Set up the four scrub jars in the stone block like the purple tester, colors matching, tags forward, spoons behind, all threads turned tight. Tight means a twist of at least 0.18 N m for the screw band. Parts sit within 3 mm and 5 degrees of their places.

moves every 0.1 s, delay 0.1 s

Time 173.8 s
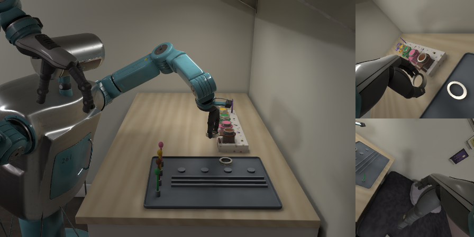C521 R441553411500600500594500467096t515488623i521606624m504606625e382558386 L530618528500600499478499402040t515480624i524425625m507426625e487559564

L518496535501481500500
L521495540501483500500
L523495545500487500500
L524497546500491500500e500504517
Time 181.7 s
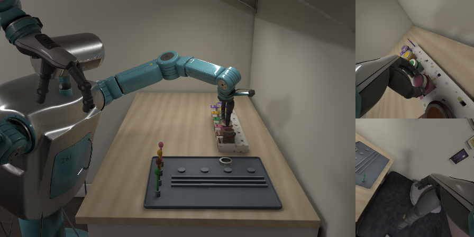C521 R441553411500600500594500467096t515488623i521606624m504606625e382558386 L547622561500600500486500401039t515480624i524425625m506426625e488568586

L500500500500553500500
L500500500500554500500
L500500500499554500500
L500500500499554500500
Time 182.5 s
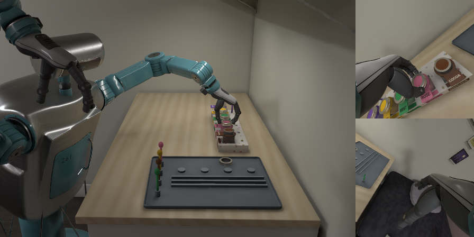C521 R441553411500600500594500467096t515488623i521606624m504606625e382558386 L547622561499600500401499512040t515480624i524426625m506426625e472578618

L500501501500548500500
L500500500500548500500
L500500500500549500500
L500500500500552500500
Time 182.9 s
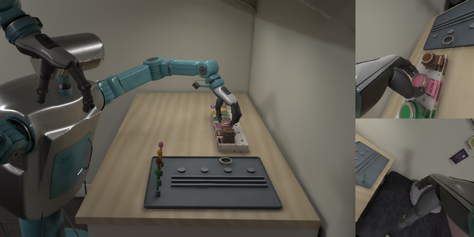C521 R441553411500600500594500467096t515488623i521606624m504606625e382558386 L547622561499600500432500573040t515480624i524425625m506426625e474582618

L500501500500554499500
L500501499500555499500
L500500499500549500500t500490498i500505499m500504499
L500500499500539500500t501500500i500500501m500501500
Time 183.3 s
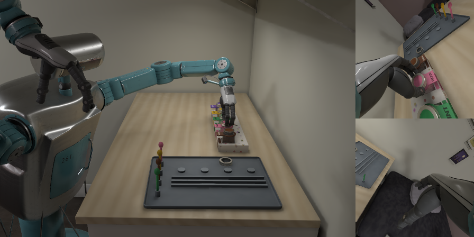C521 R441553411500600500594500467096t515488623i521606624m504606625e382558386 L547622561500600500502500600040t515480624i524426625m506426625e486584602

L499500500500526500500t500501500i500499500m500499500
L499500500500512500500t500501500i500498500m500498500
L500500500501503500500t500501500i500497500m500497500
Lt500501500i500496500m500497500
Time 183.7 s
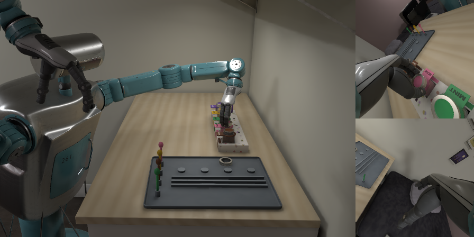C521 R441553411500600500594500467096t515488623i521606624m504606625e382558386 L547622561500600499533501594044t516483624i524424625m506424625e490584593

Lt499504500m500496500
Lt499504500i500498500
hold
Lt500501500i500499500
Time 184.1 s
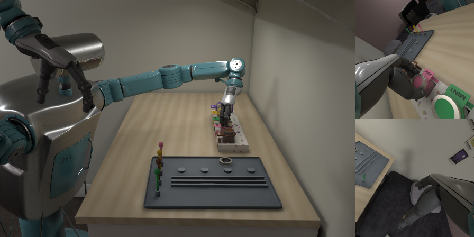C521 R441553411500600500594500467096t515488623i521606624m504606625e382558386 L547622561500600500533501595053t515487624i524420625m506420625e490584592

hold
L501501501t500499500
hold
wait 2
L500500500500488500500
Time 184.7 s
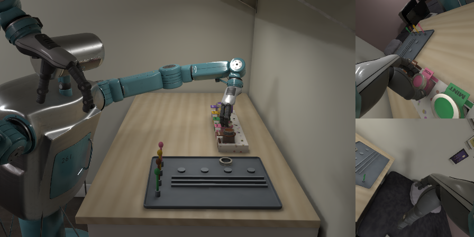C521 R441553411500600500594500467096t515488623i521606624m504606625e382558386 L547622561500600500532501595052t515487624i524420625m506420625e490584592

L500500500500475500500
L500499502500461500500e473499549
L500499501500452500500
L499500500500448500500
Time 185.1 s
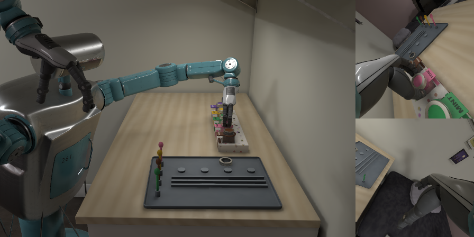C521 R441553411500600500594500467096t515488623i521606624m504606625e382558386 L547622561500600501491499600052t515487624i524420625m506420625e481584609

L500500500499448499500
L500500500499449499500e479495523
L499500500499450500500
L499500499499451500500
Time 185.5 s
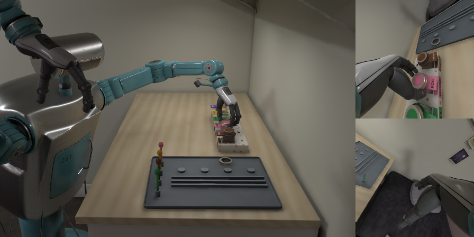C521 R441553411500600500594500467096t515488623i521606624m504606625e382558386 L547622561500600501426499567052t515487624i524420625m506420625e472583619

L501500500499451500500
L501500500499449500500e509489487
L501499500500447500500
L501499500500446500500e520483470
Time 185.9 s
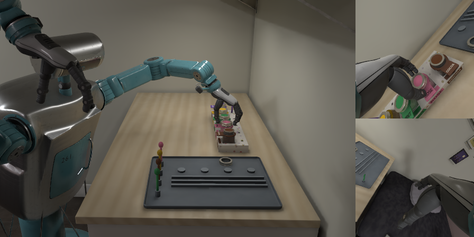C521 R441553411500600500594500467096t515488623i521606624m504606625e382558386 L547622561499600500400499501052t515487624i524420625m506420625e475578615

L501501500500446500500
L501500500500445500500e523485458
L500500500500445500500
L500500500501446500500
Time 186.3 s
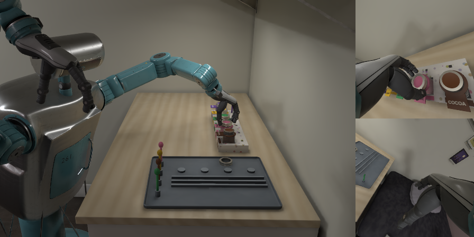C521 R441553411500600500594500467096t515488623i521606624m504606625e382558386 L547622561500600499429500430052t515487624i524420625m506420625e484573599

L499502500501446501500e518494451
L499501500500451501500t500494500i500506500m500506500e513494455
L500499500500461500500t500490500i500510500m500510500e508496464
L500500500500475500500t500495500i500502500m500502500e506498474
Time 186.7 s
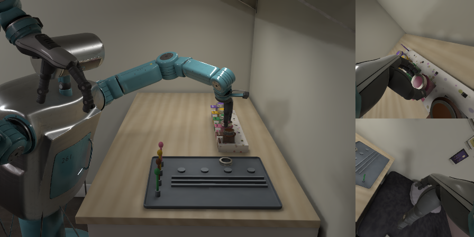C521 R441553411500600500594500467096t515488623i521606624m504606625e382558386 L547622562500600499494499400047t515485624i524423626m506423625e490571581

L500500500500489500500t501491498i499501499m500501499
L500500500500497500500t502483497i499504499m500504498
Li499507499m500507498
L500500500500507500500t502482496i499511498m500511497
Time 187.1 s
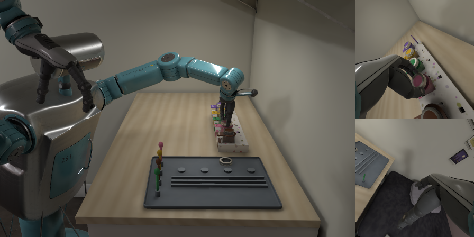C521 R441553411500600500594500467096t515488623i521606624m504606625e382558386 L547622561500600499511499401041t515480624i524424625m506424625e491571578

L500500501500518500500t502482496i499511498
L501500501500531500500i499511498e491492527
L500500500500543500500t501481496
L500500500500551499500m500509498
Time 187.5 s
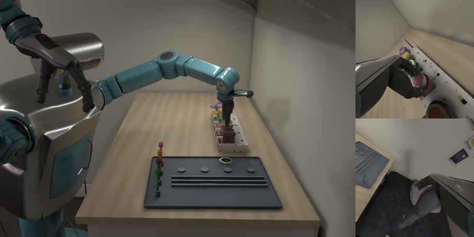C521 R441553411500600500594500467096t515488623i521606624m504606625e382558386 L547622561500600500478500402040t515480624i524426625m506426625e488568588

L500500501500554499500
L500500501500554500500
L500500500500553500500e478512543
L500500500500553500500
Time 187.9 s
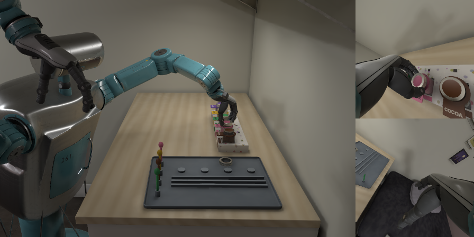C521 R441553411500600500594500467096t515488623i521606624m504606625e382558386 L547623561500600500416500445040t515481624i524426625m507426625e479572607

L500500500500554500500
L501500500499553500500
L501500501499551500500e485514519
L500500501499549500500
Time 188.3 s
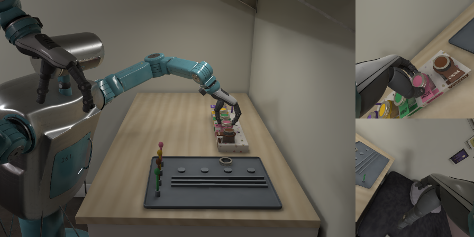C521 R441553411500600500594500467096t515488623i521606624m504606625e382558386 L547623561499600500402499518040t515480624i524426625m507426625e472579619

L500500501499547500500
L501500501499546500500
L501500501499540500500
L500500500500533500500
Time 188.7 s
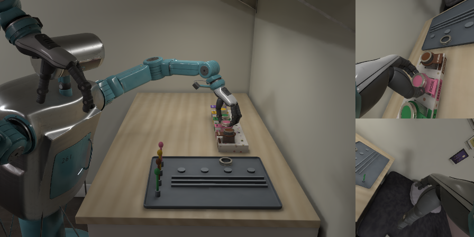C521 R441553411500600500594500467096t515488623i521606624m504606625e382558386 L547623562500600500435500576040t515480624i524426625m507426625e473582618

L500500500500528500500e513500486
L500500500500525500500
L500500500500524500500
L500500500500524500500
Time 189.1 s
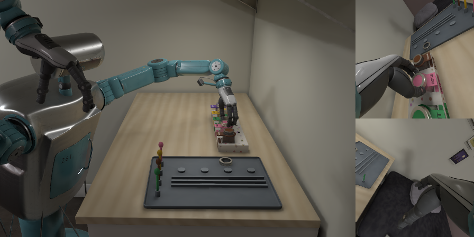C521 R441553411500600500594500467096t515488623i521606624m504606625e382558386 L547623561500600499469501595040t518480624i524425625m506426625e479583612

L499500500501525500500t496481496
L499500500501523500500
L498500500500515500500t494481495m500507498
L498500500500507501500
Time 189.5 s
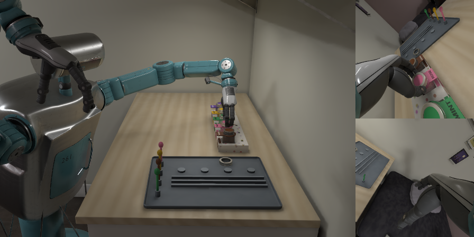C521 R441553411500600500594500467096t515488623i521606624m504606625e382558386 L548623561501600499500501600039t520480624i523425625m506428625e484583605

hold
Lt492482495i501512498
L498499501501503500500
L498499501501511500500e505495488
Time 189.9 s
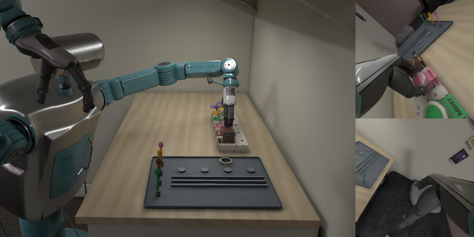C521 R441553411500600500594500467096t515488623i521606624m504606625e382558386 L548623561500600499503501600039t519480624i524425625m505427625e485583603

L498500500501518500500t492482496
L499499500500514499500
L498499500500507500500
Lt491482495i499511498
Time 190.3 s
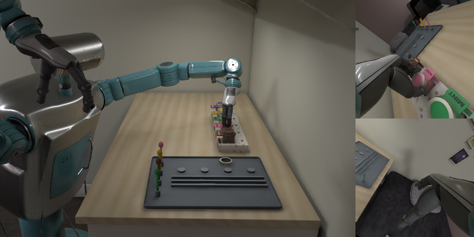C521 R441553411500600500594500467096t515488623i521606624m504606625e382558386 L548623561500600499519501598039t518479624i524425625m505427625e488583598

hold
L499500500501501500500t494487497i499508499m501506499
L499500501501499500500t497495500i500503500m501502500
L499500501501498500500t500501500i500499500m500499500
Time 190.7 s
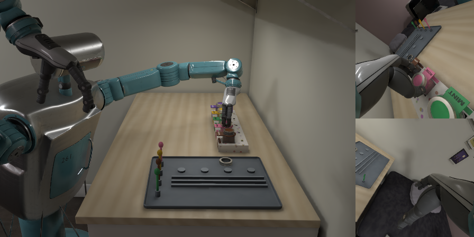C521 R441553411500600500594500467096t515488623i521606624m504606625e382558386 L548623561500600499519501598039t518480624i524425625m505427625e487582598

L499500501500498500500t500501500i500499500m500499500
L499500500500498500500t500502500i500498500m500498500
Lt500502500i500498500m500498500
Lt499505500i500496500m500495500
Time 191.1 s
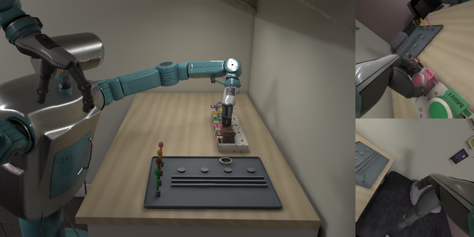C521 R441553411500600500594500467096t515488623i521606624m504606625e382558386 L547623561500600499516501599044t518482625i524423625m505424625e487582600

Lt498505500i500497500m501495500
Lt498503500i500499500
L500499501t498502500i500499500m501498500
L500493500t498503500i500498500m501498500
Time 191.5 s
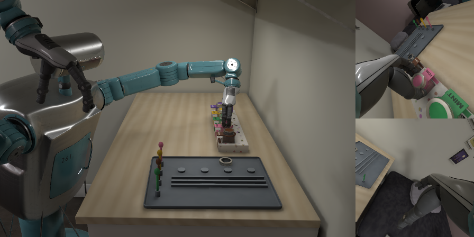C521 R441553411500600500594500467096t515488623i521606624m504606625e382558386 L547623561500600499516501599052t517486625i524420625m505419625e487582600

L500487498500499500500
L499484490500497500500
L497485482500493500500
L496489473500488500500
